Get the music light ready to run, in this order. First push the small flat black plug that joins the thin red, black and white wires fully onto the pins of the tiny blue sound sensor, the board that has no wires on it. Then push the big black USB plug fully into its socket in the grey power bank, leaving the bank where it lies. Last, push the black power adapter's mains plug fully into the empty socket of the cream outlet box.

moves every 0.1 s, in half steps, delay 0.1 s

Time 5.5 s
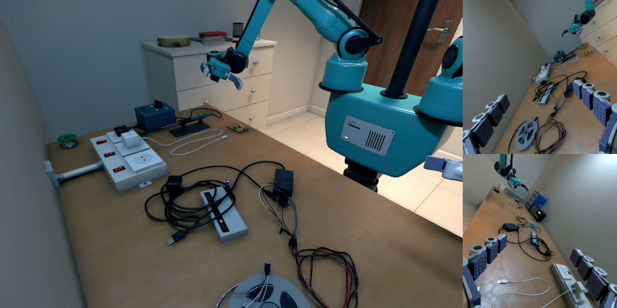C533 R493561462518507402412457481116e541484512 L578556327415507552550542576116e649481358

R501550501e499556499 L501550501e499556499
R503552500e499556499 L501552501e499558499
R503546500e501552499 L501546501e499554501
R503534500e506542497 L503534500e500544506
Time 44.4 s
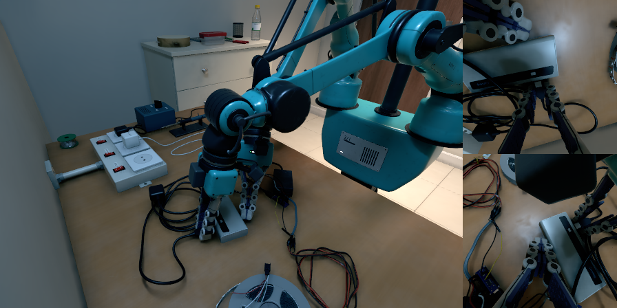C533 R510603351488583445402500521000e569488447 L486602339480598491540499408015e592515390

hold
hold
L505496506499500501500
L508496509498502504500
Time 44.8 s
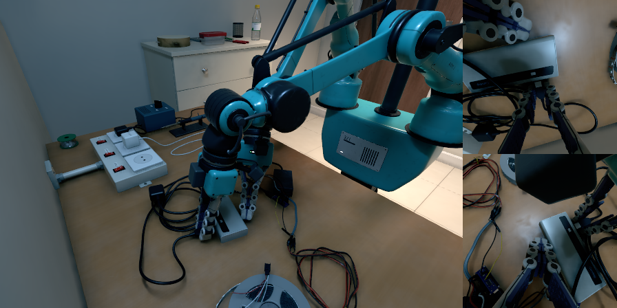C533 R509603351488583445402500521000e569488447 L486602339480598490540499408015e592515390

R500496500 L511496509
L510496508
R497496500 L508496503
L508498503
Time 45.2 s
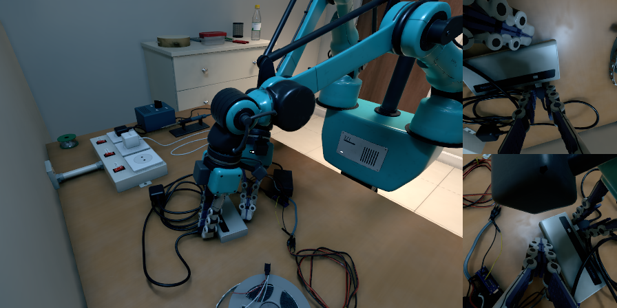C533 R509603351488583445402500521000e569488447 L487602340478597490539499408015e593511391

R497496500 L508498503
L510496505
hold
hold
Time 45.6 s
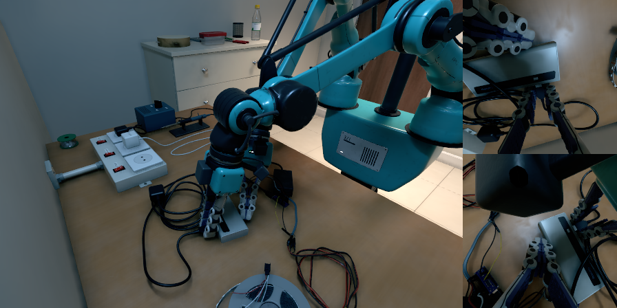C533 R509603351489583445402500520000e569488447 L488602340478597490539499408015e594510391

hold
R497498500
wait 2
L507498505
R496498498 L508498503
R493498498 L510498505
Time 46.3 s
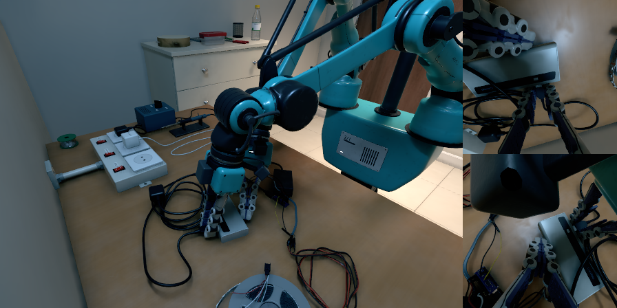C533 R509603351489583445402500520000e569488447 L489602340478597490539499408015e594509391

L510496505
R492498497 L511498506
R492498497 L512498505
hold
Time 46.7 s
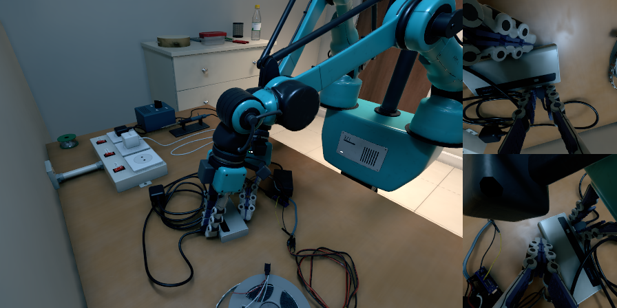C533 R509603351489583445402501520000e569489447 L489602341477597489539499408015e595508392

R490498498
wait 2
R493498498 L508498503
R494498500 L506498503
R499498501 L504498502
R499498501 L503498500501500499510
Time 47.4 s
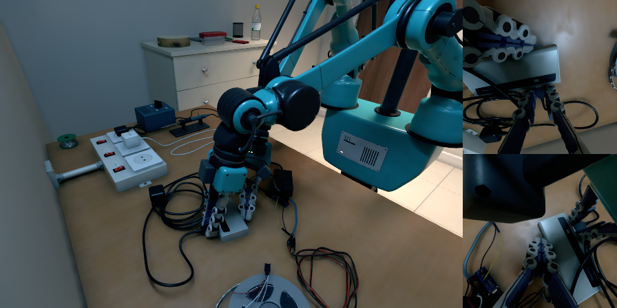C533 R509603351490583445402501520000e569489447 L489602341478597490539499408015e595508391

R499498501
R499498501
hold
hold
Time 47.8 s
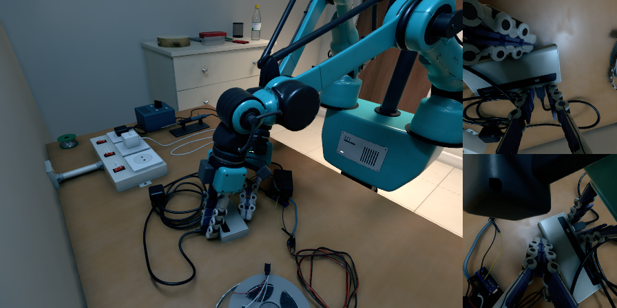C533 R509603351489583445402500520000e569488447 L489602341478597490539500408025e595509391

hold
L501498501
L497496500
L493496498499500499490
L492496497499500499475
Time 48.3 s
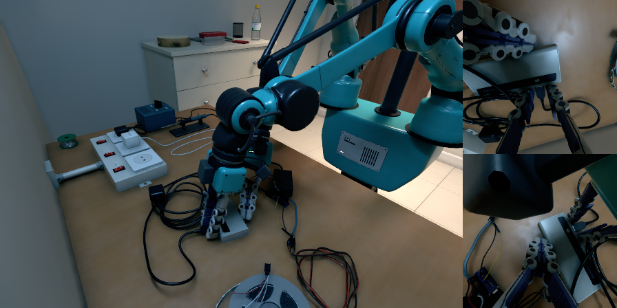C533 R509603351488583445402500520000e569489447 L489602340478597490539499408025e594509391

L496496498
hold
hold
hold
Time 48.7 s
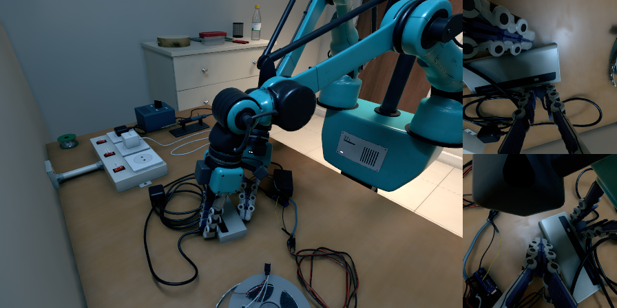C533 R509603351488583445402500521000e569489447 L488602340479597490539499408015e594510391

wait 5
R500496500 L504496502
R499496499 L506496503
R496496498 L508496503
R494496497 L510496505
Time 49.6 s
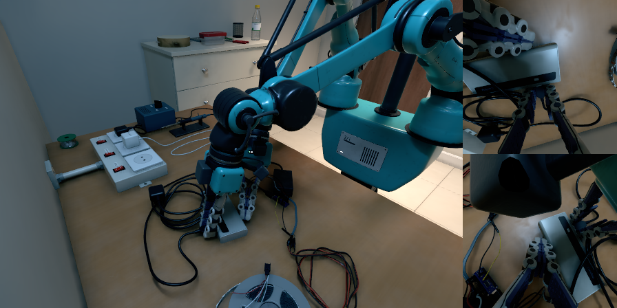C533 R509603351489583445402500520000e569489447 L488602340478597489539499408015e594510391

R492496497 L510496505
R490496498 L511496506
R487496498 L514496506
R486498496 L515496508
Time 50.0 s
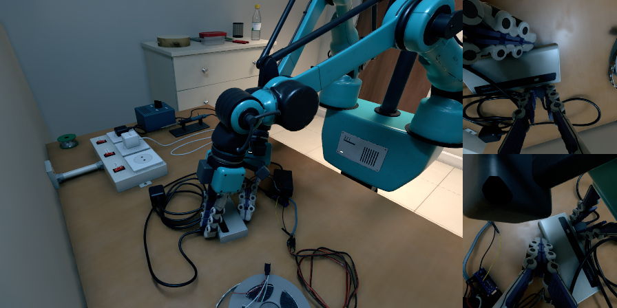C533 R509603350490583445402501520000e568489447 L488602340477597489539499408015e594509392

R485498495 L517496507
R483498496 L517496507
R483496496
L515496508
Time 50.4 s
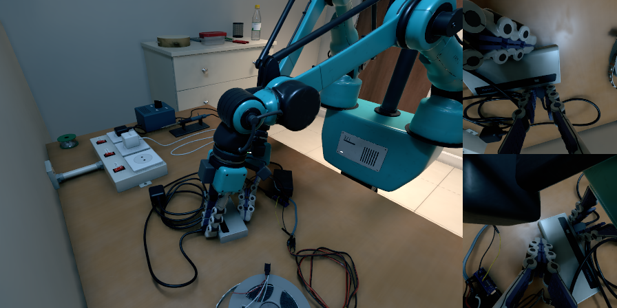C533 R509603350491583446402501519000e568489446 L489602340477597489539499408015e595508392

hold
hold
R487496498 L511496506
R492496500 L510496505
R496496501 L507496505
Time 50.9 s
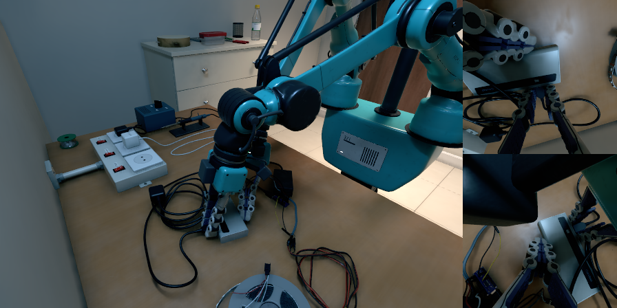C533 R509603350491583446402501519000e568489446 L489602340477597489539499408015e595508392

R500496503 L504496502503498497510
hold
R499498501
hold
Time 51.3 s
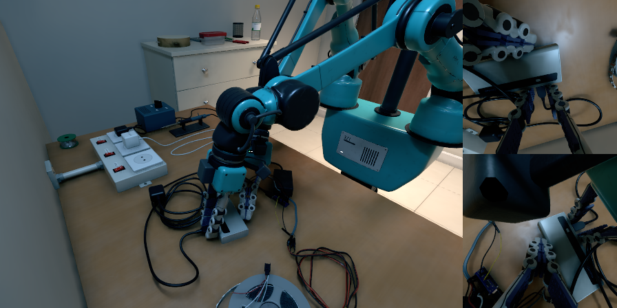C533 R509603351489583445402500520000e569489447 L489602341478597490539499408025e595509391

hold
L499498499
L494498497
hold
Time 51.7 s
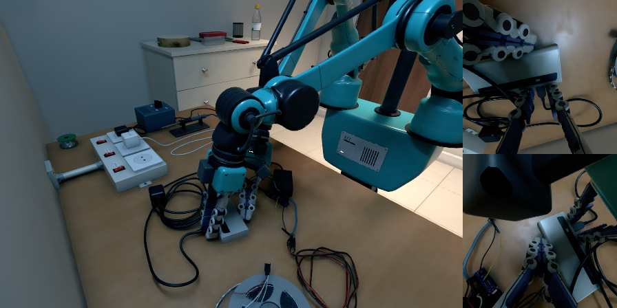C533 R509603351489583445402500520000e569489447 L489602340478597490540499408026e594509391

hold
hold
L500496503500500500475
hold
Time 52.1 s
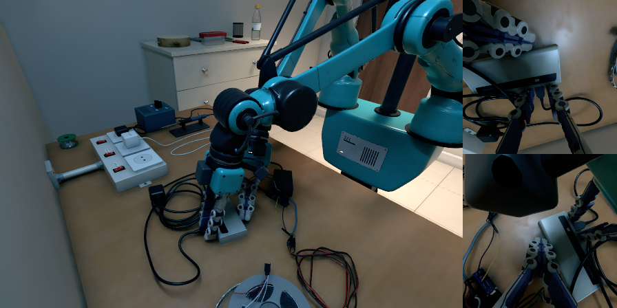C533 R508603350488583445402500521000e569489447 L488602340478597490540500408025e594510391

hold
L501496501
hold
hold
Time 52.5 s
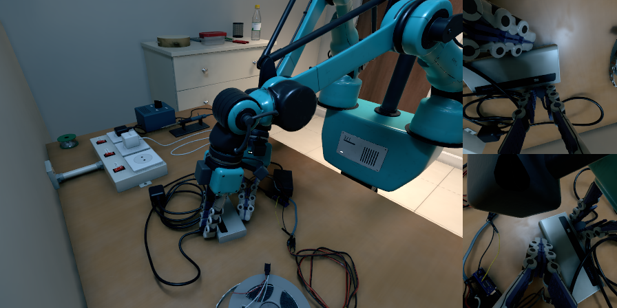C533 R508603350488583445402500521000e569489447 L488602340478597490540499408015e594510391

hold
R500496500 L504496502
R496496498 L506496503
R494496497 L508496503
R492496497 L510496505
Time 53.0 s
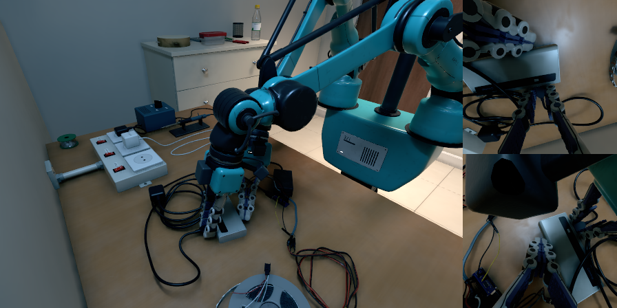C533 R508603350489583445402500520000e569489447 L488602340478597490540499408015e594510391

R489496497 L512496505
R486496496 L512496505
R485496495 L514496506
R483496496 L517496507
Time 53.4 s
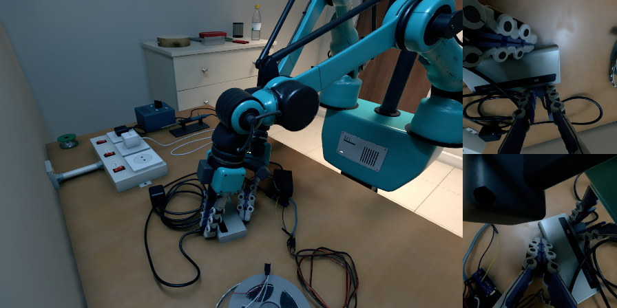C533 R508603350490583446402501520000e568489446 L488602340477597490539499408015e594509391

R483496496
R483496496
hold
hold
R487496498 L511496506
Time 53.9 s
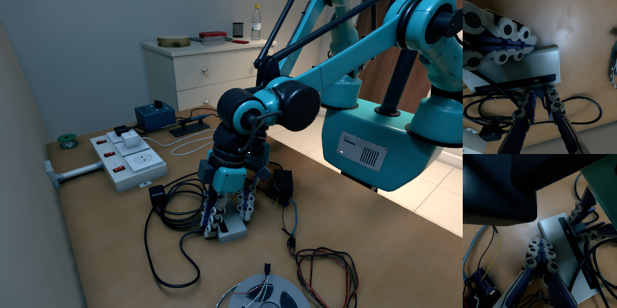C533 R508603350491584446402502519000e568489446 L488602340476597489539500408015e595508391

R492496500 L510496505
R496496501 L506496503
R500496503 L504496502502498496510
hold
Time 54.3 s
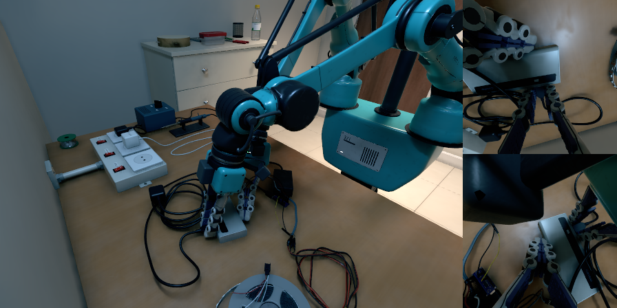C533 R508603350490583445402501520000e568489447 L488602340477597490539499408015e594509391

R501498501
hold
hold
hold
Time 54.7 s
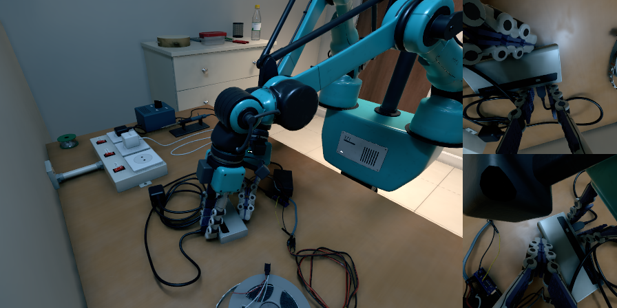C533 R508603350489583445402500520000e569489447 L488602340478597490540499408025e594509391

hold
L489498494500502500500
L475498487500504500500
L463498483500506500500
L464500484
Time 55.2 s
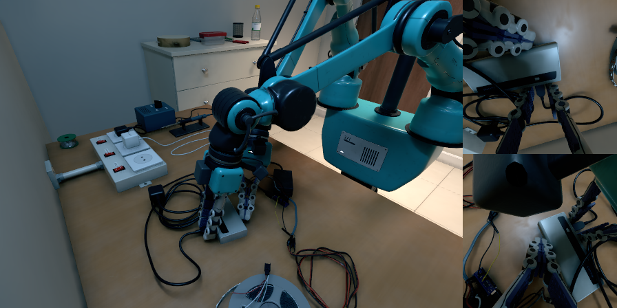C533 R508603350488583445402500521000e569489446 L486602339478597490539499408025e592515390

L476498489
hold
hold
hold
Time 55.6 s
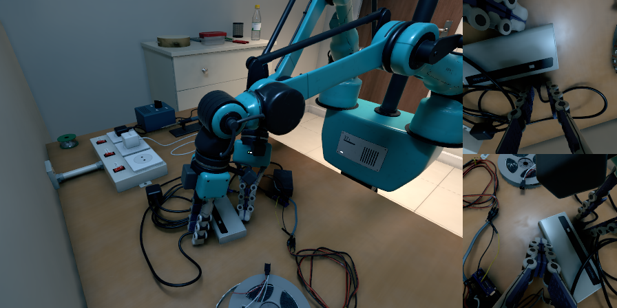C533 R508603350488583445402500521000e569489446 L482603337479597491537499407025e590520389

L501496501500502500475
hold
hold
hold
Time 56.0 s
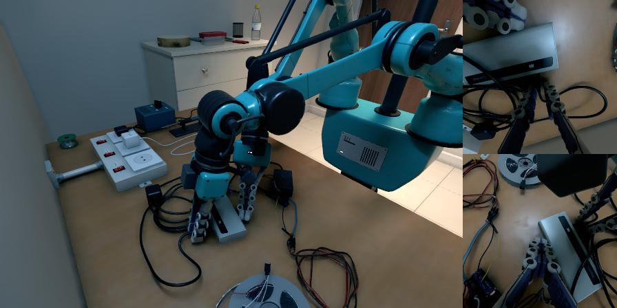C533 R508603350488583445402500521000e569489446 L482602337478597491536500407005e590520389

hold
hold
R497496500 L504496502
hold
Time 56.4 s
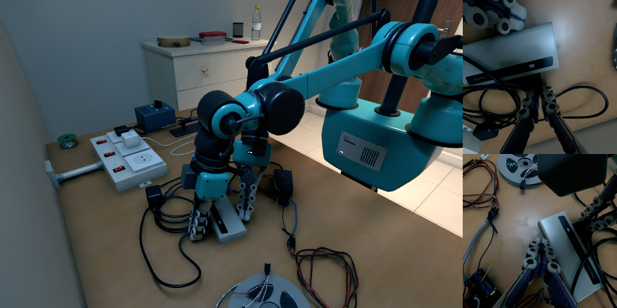C533 R508603350488583445402500521000e569489446 L482603337478597491536500407005e590520389

R493496498 L508496503
R493496498
R490496498 L511496503
R489496497 L512498505
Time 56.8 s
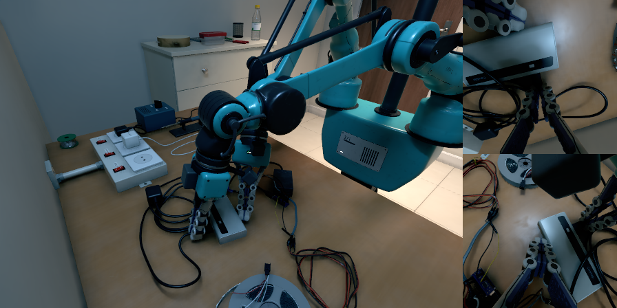C533 R508603350489583445402501520000e568489446 L482602337478597491536499407005e591519389

R486496496 L514498506
R485498495 L517498507
R485498495 L517498507
R483498496 L517498507
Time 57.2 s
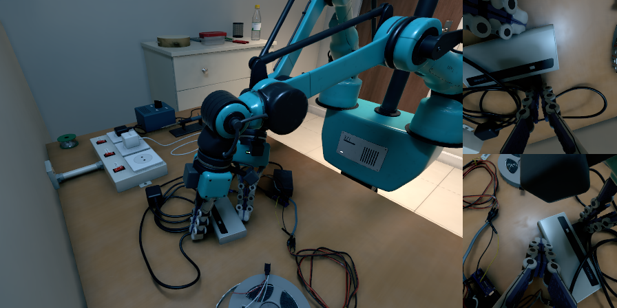C533 R508603350490583445402501520000e568490446 L482602337477597490536499407005e591517390

L517498507
hold
L517498507502498496500
hold
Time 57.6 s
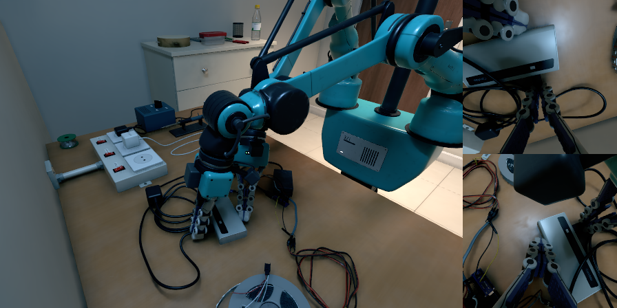C533 R508603350491583446402502519000e568490446 L483602338476597490536499407005e591517390

hold
R482496495
hold
R485496498 L512498505
R489498499 L510498505
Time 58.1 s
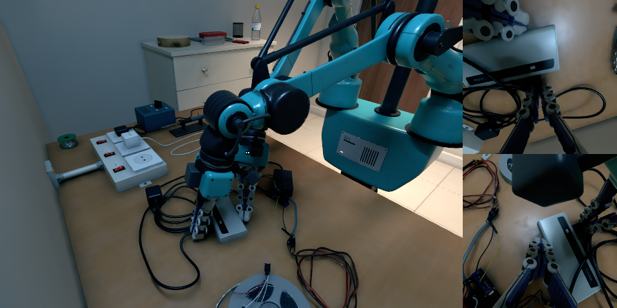C533 R508603350491583446402502519000e568490446 L483602338476597490537499407005e592516390

R496498501 L506498503
R500498503 L504498502
R503498503 L503498500
hold
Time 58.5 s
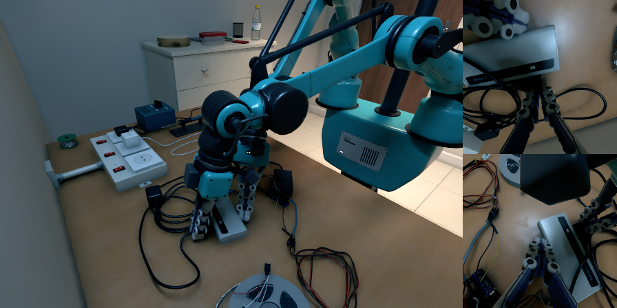C533 R508603350490583445402501520000e568489446 L483603338478597490537499407005e591518389

L503496500500500500516
hold
hold
hold
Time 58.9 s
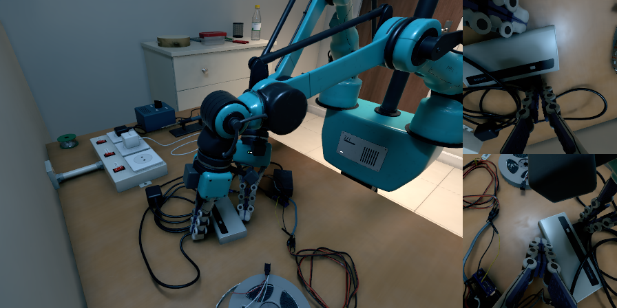C533 R508603350489583445402500520000e568489446 L483602338478597491537500407019e591518389

L501498501
hold
R501484507 L501486501
R502460514 L500464500
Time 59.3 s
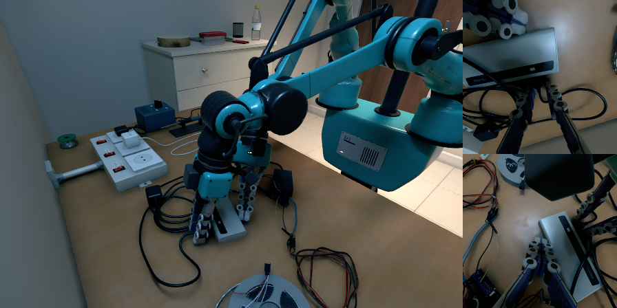C533 R508603350488583445402500521000e569489447 L483602337478597491537499407022e591518389

R502434526501498501540 L504442499
R500416533501494504540 L512430495
R487414533504478513540 L530426489
R469420531506454524540 L553424479
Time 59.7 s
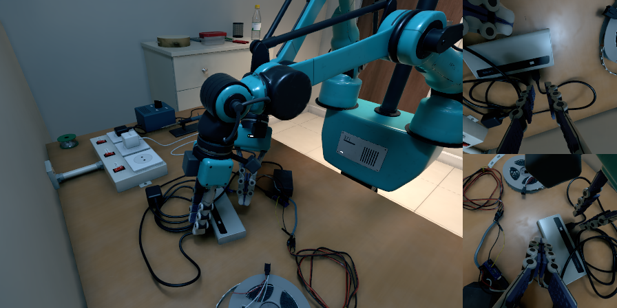C533 R507591355489583446401497517014e572481453 L484592337478597491537499407022e593513390

R452430527508434536540 L575422470
R439440525508424544519 L591424464
R438444524506418546500 L601430463499504501500
R437448522506416548500 L608436465498506504500
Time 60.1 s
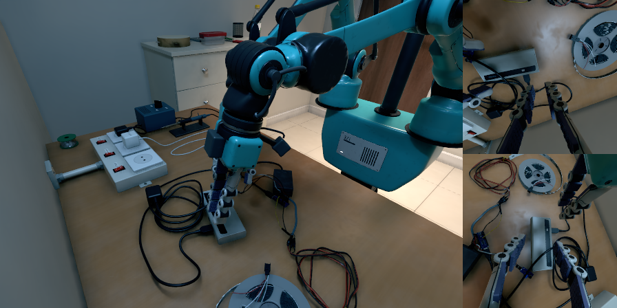C533 R498580359492584446406475475058e571479458 L498580331477597490537499407022e603497390

R437448522505416547500 L615448472498512510500
R437448522505416547500 L620460478498518515500
R437450522503416548500 L624470482498522518500
R438454521500416548500 L627478488496526520500
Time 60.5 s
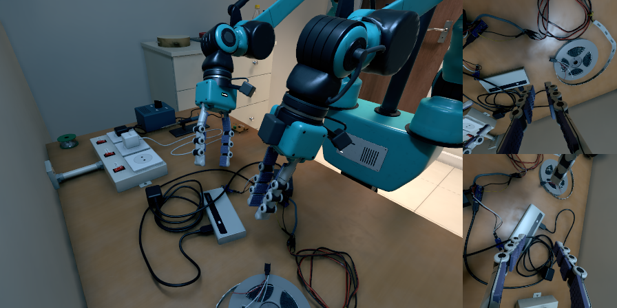C533 R487572363497584445439455435058e566481460 L518573326469595492528501404022e620481392

R442468520499416550500 L625482489496526522500
R444484521499418550500 L625484492495528524500
R449500519499418550500 L612484493496524522500
R451510520496418549500 L591488493496520517500
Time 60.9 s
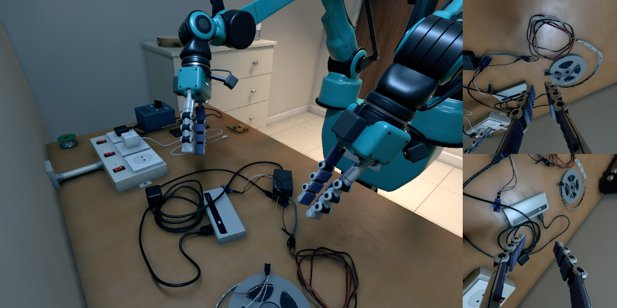C533 R477569366500583444492445417058e561485461 L539570325455589495512501401022e635471396

R452514519496418549500 L561490496497514511500
R451516520495418551500 L531494499
R454516517495418551500
R455516519492418551500
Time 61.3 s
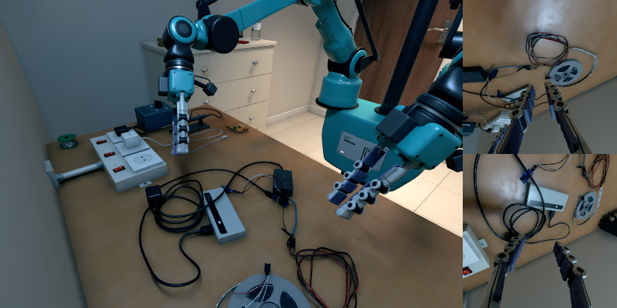C533 R469572369503582443546448428058e554491460 L546570324450586497506500400022e640468397

R454516517492420551500
R452516519490420552500
R454516520492420553500
R455516519489420553500
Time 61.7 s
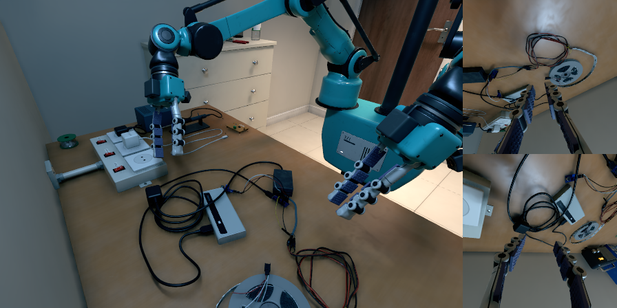C533 R461575372507581441586466463058e547499460 L546570324450587497506500400022e640468397

R455520516489422553500
R457528512487422552500
R464538502489436545500
R479548489493458531500
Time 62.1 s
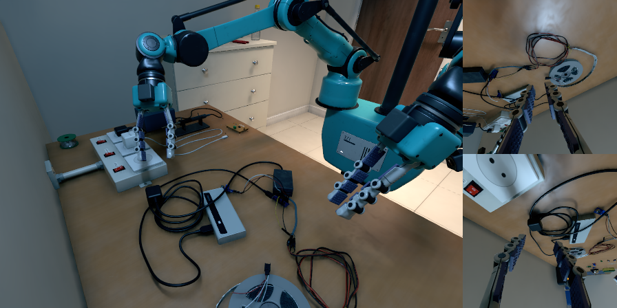C533 R453580374510579440599493507058e541509460 L546570324450587497506500400022e640468397

R494544484496478517500
hold
L503496500
R501500501
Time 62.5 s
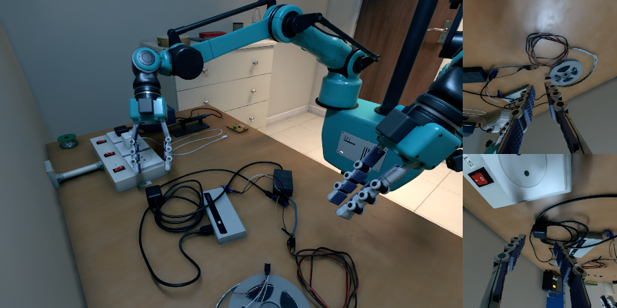C533 R452586372510579439599500517058e539514459 L546570324450587497506500400022e640468397

R501498501
hold
R501498499500500500496
R502504493500494503500
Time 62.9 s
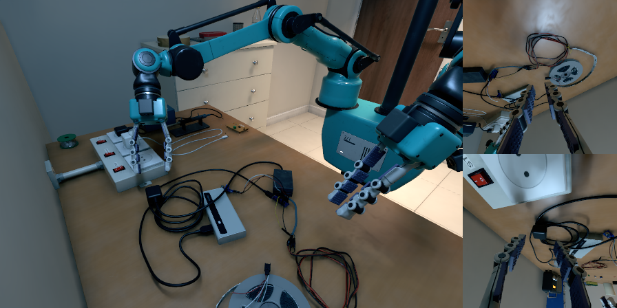C533 R452586372510579439599500517057e539514459 L546569324450587497506500400022e640468397

R504512486501484507500
R504522478504476510500
R504526472504472513500
R504530472504478510500
